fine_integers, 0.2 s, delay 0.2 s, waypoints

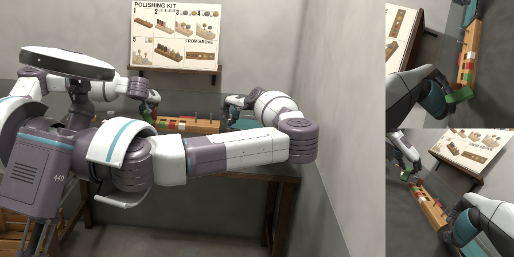R 882 -249 909, 24 29 -93, 59 71 38, 25, tips 21 35 153, 30 80 155, 5 81 154. L 781 131 923, 30 55 -78, -93 35 -12, 25, tips 21 -36 153, 29 -81 154, 6 -81 154. Base. Camera -619 -655 1582, 84 33 -43, 37 -93 3
88233,-24860,90897,10125,27857,5514,2487,2135,3544,15316,2969,8039,15474,541,8103,15413,78115,13132,92303,-14681,20225,3796,2486,2116,-3589,15264,2939,-8088,15428,550,-8141,15422,0,0,0

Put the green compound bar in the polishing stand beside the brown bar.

88267,-24836,90896,10285,27819,5462,2565,2127,3555,15316,2974,8128,15494,611,8172,15403,78922,11357,92538,-11763,20387,3849,1060,2332,-5235,14823,2915,-6960,15120,605,-7552,15182,30,32,1
